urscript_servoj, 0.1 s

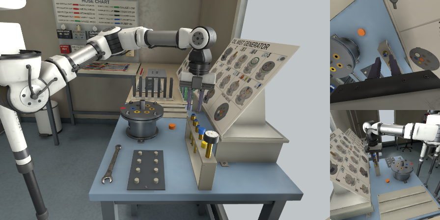R joints -46 110 85 95 69 93 68, 753 -34 993, 0 0 -100, 89 -47 0, 24. Torso joints 575. Camera 485 -579 1237, 26 88 -40, 96 -26 5
servoj([-0.8089, 1.9248, 1.4788, 1.6529, 1.2063, 1.6294, 1.1837])
rq_move(200)
set_torso([0.575])

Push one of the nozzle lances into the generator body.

servoj([-0.8113, 1.9162, 1.4856, 1.6622, 1.2177, 1.6169, 1.1804])
